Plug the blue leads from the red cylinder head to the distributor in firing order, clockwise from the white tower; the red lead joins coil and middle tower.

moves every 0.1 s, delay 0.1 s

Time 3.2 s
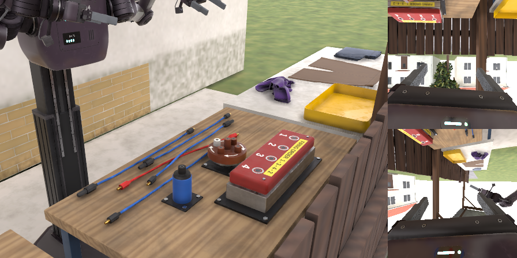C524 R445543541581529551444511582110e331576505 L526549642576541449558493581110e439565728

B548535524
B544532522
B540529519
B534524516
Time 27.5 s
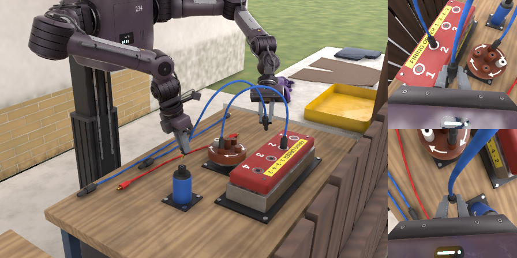C524 R497640531529595509553492416017e416545492 L564630560490571431403508523020e540550672

R533486538511505486500e509511501 L529488489484495506500
R534486538511505486500e512510502 L529488490484495506500
R532488536511504487500 L527490490484496506500
R526493530509503489500 L522496492487496505500
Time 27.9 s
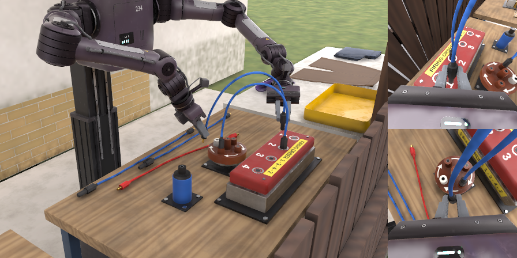C524 R512634548549585522546496411017e420550493 L577625555490551414401504514020e540557672

R518500522506503491500 L516501494490497503500
R509506512504502494500 L508506496494498501500
R502509505 L502509499
R499508501 L499507500
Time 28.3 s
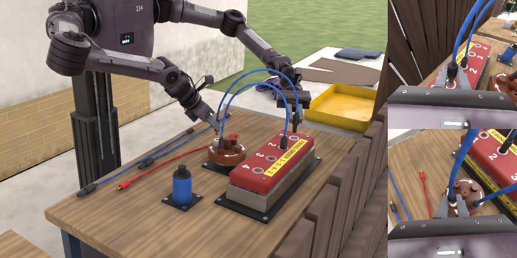C524 R522634558560575527541500409017e423556495 L586626552491536407400500510020e539565667

R499504500 L499504500500500500500
R499502500
hold
hold
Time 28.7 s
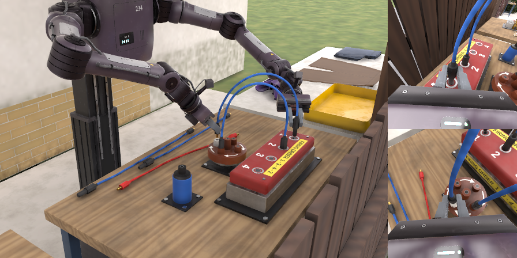C524 R522636559561575528541500409017e424558495 L586628552491536407400500510020e538567666

hold
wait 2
R498499499 L497498500
L497498499
hold
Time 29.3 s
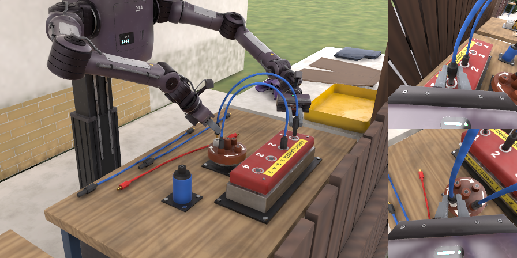C524 R522636558561575528541500409017e423558495 L585628552491536407400500510020e538567666

hold
hold
R499501500 L498500499
R500502500 L498502499
R499504500 L498503499
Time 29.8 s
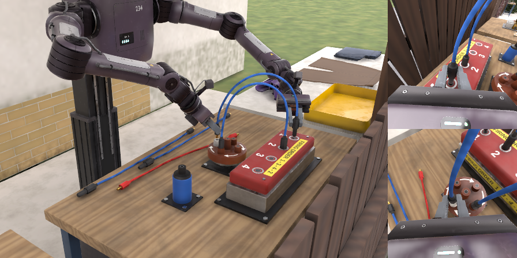C524 R522637558560575528542500409017e423558495 L585628552491536407400500510020e538567666

R499505500 L498504499
R499505500e504500501 L498504500
R499505500 L499504501
L499502501
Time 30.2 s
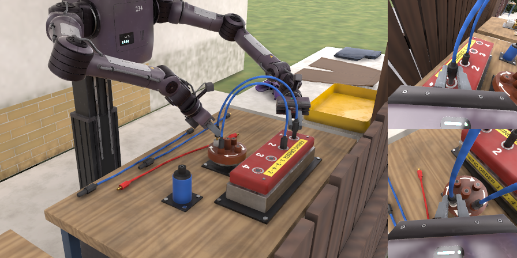C524 R522639558561575528542500409017e424559495 L585631551491536407400500510020e538569665

hold
hold
R498505500 L498506500
R498510500 L498513500
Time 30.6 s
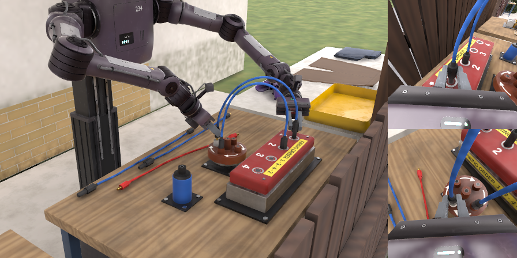C524 R522639558561574528542500409017e424559495 L585631551491536407400500510020e538569665

R498513500 L498516500
R499514500 L498519500
R499517500 L498520500
R499520500 L498525500
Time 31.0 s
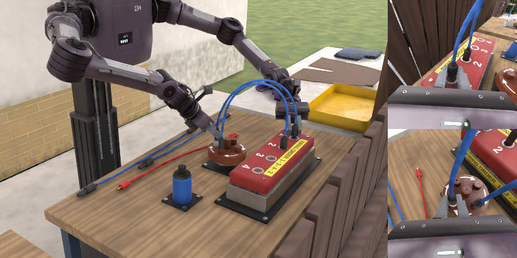C524 R522641558562573528541499409017e424560495 L585635551492534406400502509020e537572662

R499520500 L498526500
hold
L498516500503500501500
hold
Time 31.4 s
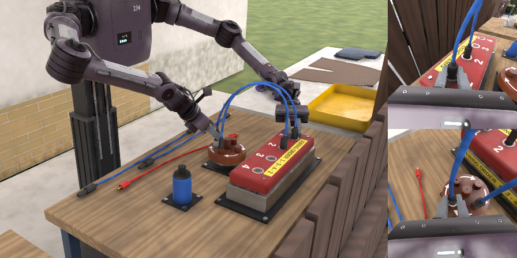C524 R522642558563572528541499409017e424561496 L585637551492533406400501509020e536575660

R498515500 L498515500
R498509500 L498509500
R498503500499499504510 L498502500503500501510
R498501500499499503509 L498501500503500501509
R498501500499500502500
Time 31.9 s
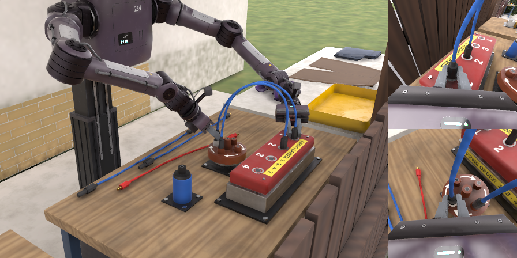C524 R522642558562573528542500409017e424561495 L585637551491534406400500509020e537574661

hold
hold
hold
L497497502
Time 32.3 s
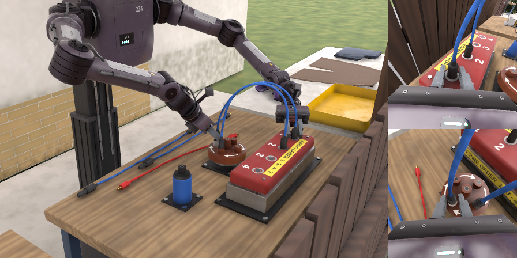C524 R522643558561574528542500409026e424561495 L586638551491536407400500509029e537574662

R497497500 L498497504
R495495498 L499497507
R491492496499500501500 L500495514502501499500
R487490496498499503500e496488497 L500493521504501498500
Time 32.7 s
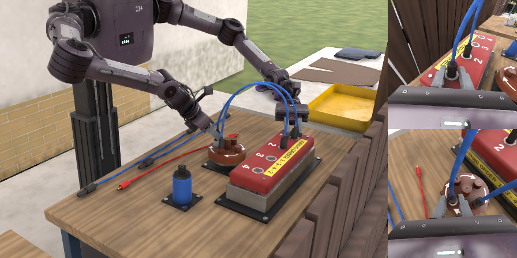C524 R521641558561575528542500409026e423560495 L585637553491536407400500509029e537573664

R484492496496498505500e499487498 L499493527508502497500
R482496497494496507500e503487499 L497495532512503496500e505470514
R481501498494496508500 L493499533515503494500e504469515
R481505498493496509500 L487503533517503494500
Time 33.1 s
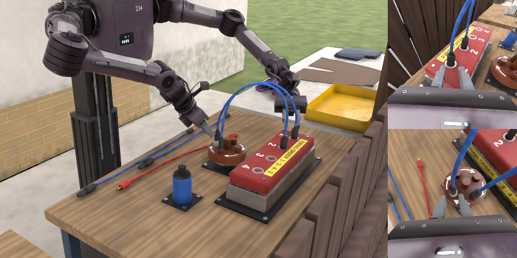C524 R515638556554580525545498411026e422555494 L585635564490547412401503512029e539563672

R480507498493495510500 L482507533517504494500
R479506499492495509500 L481508532517504494500
R479506499492496509500 L480509532517504494500
R480506498493496509510 L479508532517504494507
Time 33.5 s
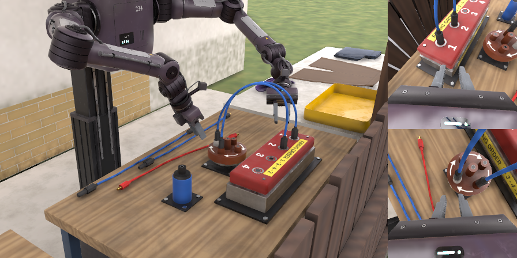C524 R507641555541589519552495415026e426551495 L579638579492568428402508519029e538552681

R480506497493496509500 L480508533517503494500
R480506498492495510500 L480508532516503494500
R480505498492495510500 L480508532516504495500
R480505498492496509500 L481508533517504495500
